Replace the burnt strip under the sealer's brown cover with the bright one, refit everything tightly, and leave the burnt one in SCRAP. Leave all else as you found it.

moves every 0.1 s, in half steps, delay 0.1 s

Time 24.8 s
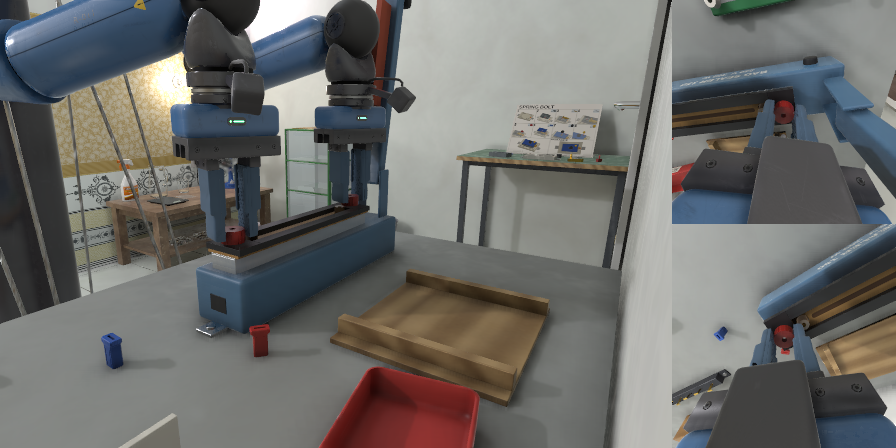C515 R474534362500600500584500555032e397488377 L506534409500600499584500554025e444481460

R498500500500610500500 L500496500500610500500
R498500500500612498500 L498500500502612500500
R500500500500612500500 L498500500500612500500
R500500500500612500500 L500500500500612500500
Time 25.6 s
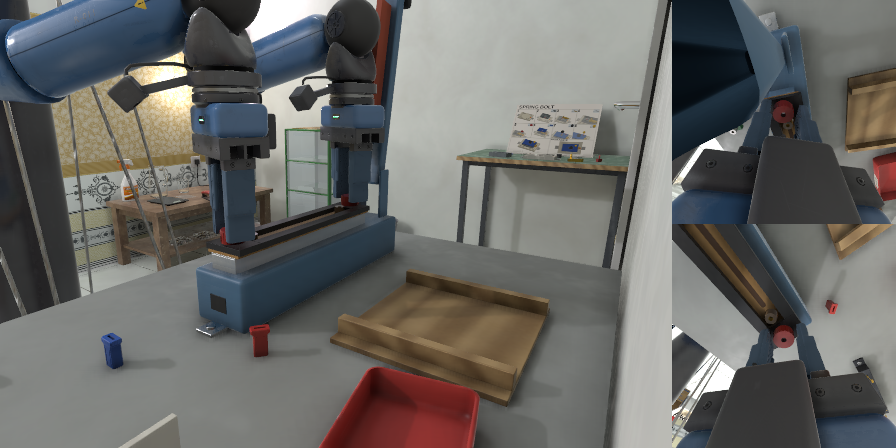C515 R474534362500600500543500410032e397488377 L506534409500600500543500410032e445481460

R498500500500612500500 L500498500500612500500
R498500500500614500500 L500498500500612500500
R500500500500612500500 L500500500502612500500
R500498500500612500500 L498500500502612500500
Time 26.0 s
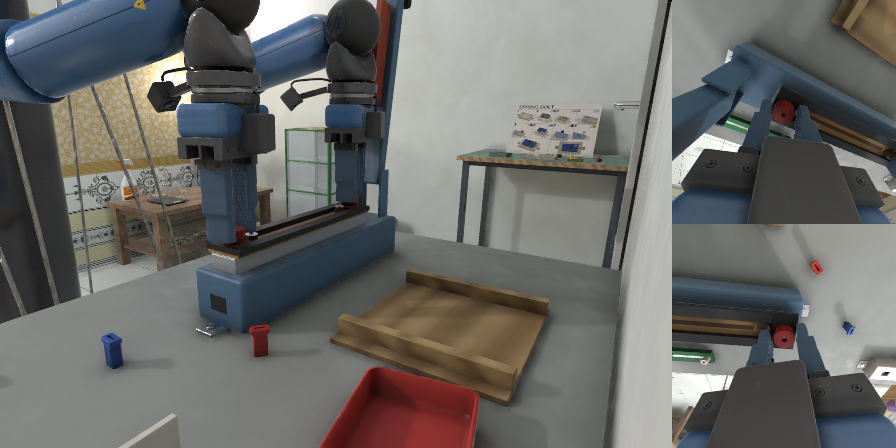C515 R474534362500600500469500405032e397488377 L506533409500600500470500405032e445481460

R500498500500612500500 L500500500500612500500
R500500500500612500500 L500500500500614500500
R500500500500612500500 L500498500500612500500
R500498500500604500500 L500498500500604500500
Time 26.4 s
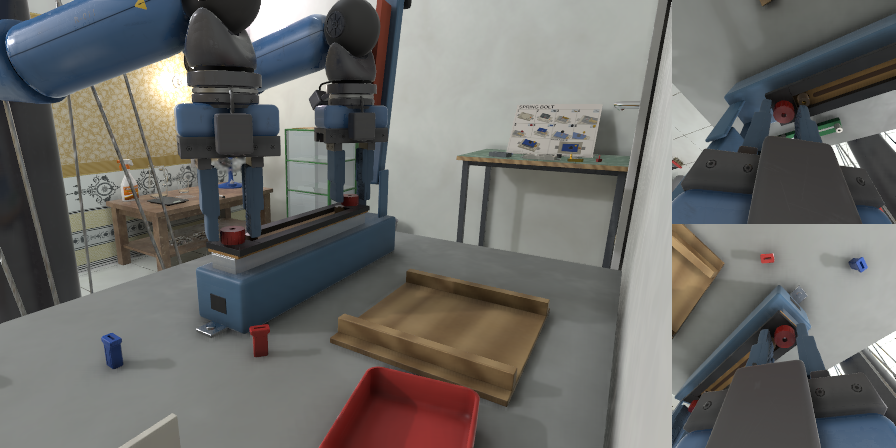C515 R474534362500600500404500472032e397488377 L506534409500600500404500472032e445481460

R500498500500564498500 L500500500500564500500
R500500500500522498500 L500500500500522500500
hold
hold
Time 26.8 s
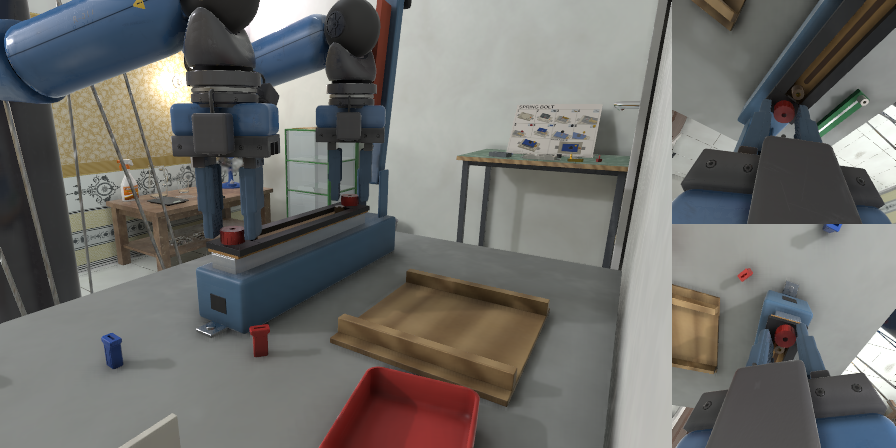C515 R474534362500600500401500511032e396488377 L506534409500600500401500512032e445481460

R500500500500496500489 L500500500500496500489
R500500500500486500500 L500500500500486500500
R500498500500448500500 L498498500500448500500
R500498502500408500500 L498498500500408500500
